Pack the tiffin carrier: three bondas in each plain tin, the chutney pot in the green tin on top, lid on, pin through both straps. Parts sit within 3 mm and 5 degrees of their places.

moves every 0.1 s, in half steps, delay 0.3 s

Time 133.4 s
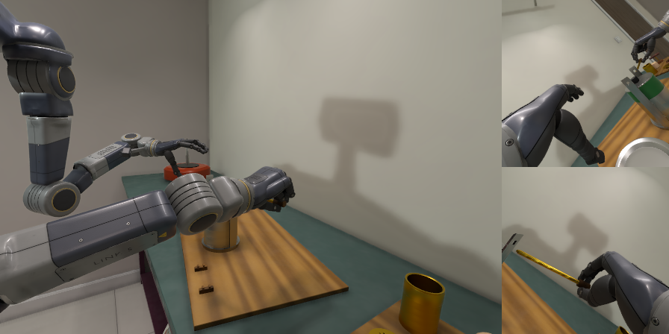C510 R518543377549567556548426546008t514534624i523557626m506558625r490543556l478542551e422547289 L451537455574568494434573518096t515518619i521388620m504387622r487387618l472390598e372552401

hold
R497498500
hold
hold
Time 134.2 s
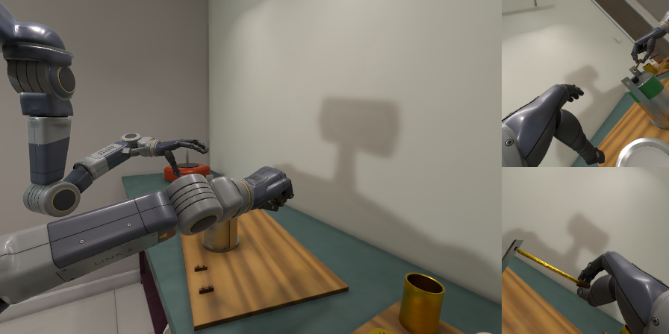C510 R517543378546567558551426544008t514534624i523557626m506558625r490543556l478542551e422547289 L451537455574568494434573518096t515518619i521388620m504387622r487387618l472390598e372552401

R490498507
hold
hold
hold
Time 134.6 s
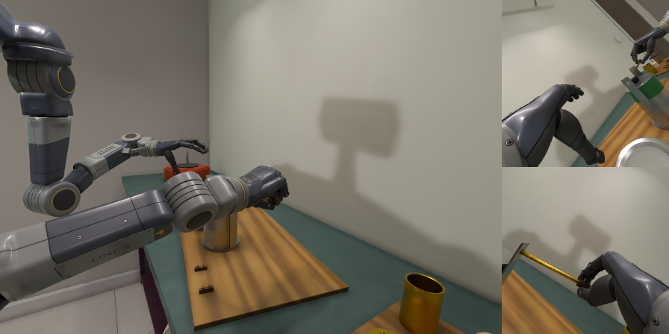C510 R515543380546567558550426545008t514534624i523557626m506558625r490543556l478542551e421548291 L451537455574568494434573518096t515518619i521388620m504387622r487387618l472390598e372552401

R484498512
R469498525
R460498536
R455498540
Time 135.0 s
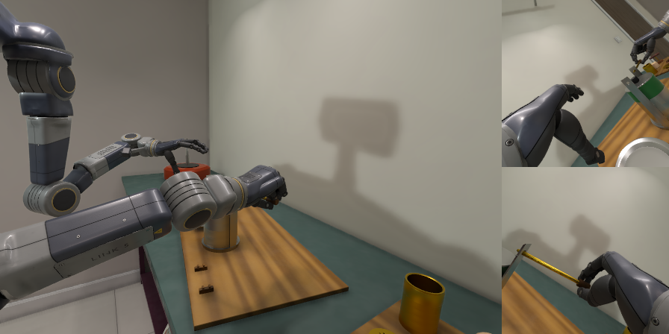C510 R514543381546567558550426545008t514534624i523557626m506558625r490543556l478542551e420548291 L451537455574568494434573518096t515518619i521388620m504387622r487387618l472390598e372552401

R454500541
R457500539
R464498529
R475498520
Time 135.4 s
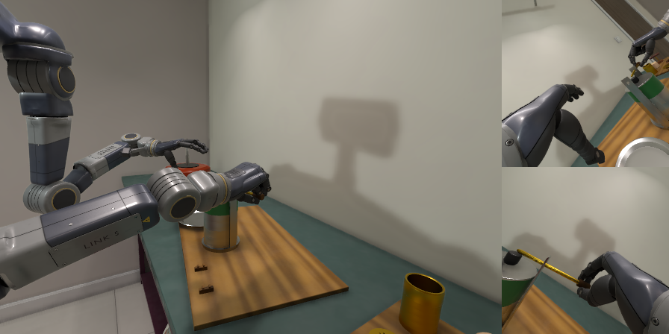C510 R505543389546567558550426545008t514534624i523557626m506558625r490543556l478542551e416550296 L451537455574568494434573518096t515518619i521388620m504387622r487387618l472390598e372552401

R487498509
R494498503500498497500
hold
R500500497500500500500
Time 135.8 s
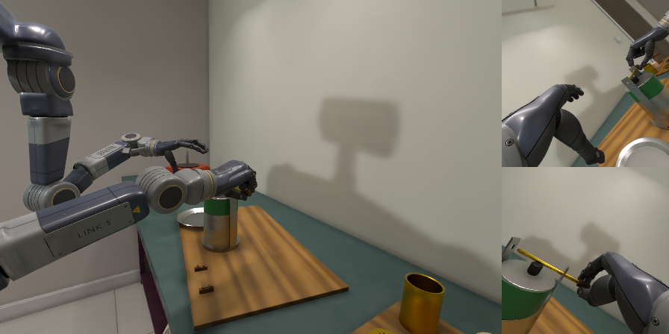C510 R499543395546567558550426545008t515534624i523557626m506558625r490543556l478542551e412551299 L451537455574568494434573518096t515518619i521388620m504387622r487387618l472390598e372552401

hold
hold
R491498505
R485498511499500499500
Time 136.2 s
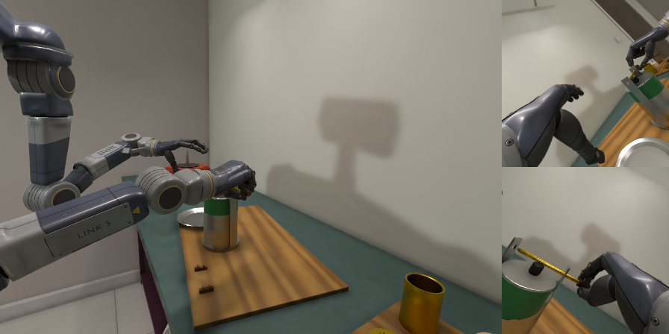C510 R499543395547567558550426545008t515534624i523557626m506558625r490543556l478542551e412551299 L451537455574568494434573518096t515518619i521388620m504387622r487387618l472390598e372552401

R484498512
R482498513
R484500512
R487500509
